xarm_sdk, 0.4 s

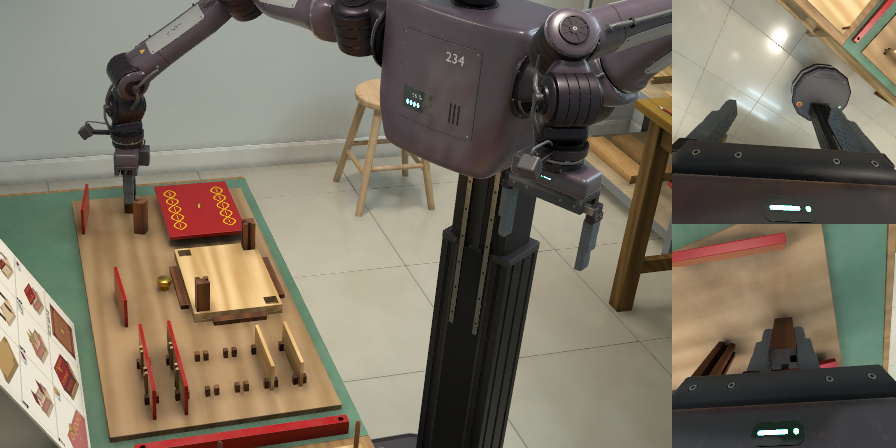R 264 -681 52, 0 0 -100, -69 -73 0, 24. L 361 362 425, 0 0 -100, 0 -100 0, 110. Base. Camera 1466 938 1103, -67 -57 -48, -67 74 6
right.set_servo_cartesian([263.8, -680.5, 52.2, -180.0, 0.2, -43.5])
right.set_gripper_position(182)
left.set_servo_cartesian([360.7, 361.9, 425.2, 180.0, 0.1, -0.1])
left.set_gripper_position(850)
base.move(0.0, 0.0, 0.0)

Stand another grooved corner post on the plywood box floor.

right.set_servo_cartesian([263.9, -678.9, 80.1, -180.0, 0.2, -44.5])
right.set_gripper_position(4)
left.set_servo_cartesian([360.7, 362.0, 425.2, 179.9, 0.1, -0.1])
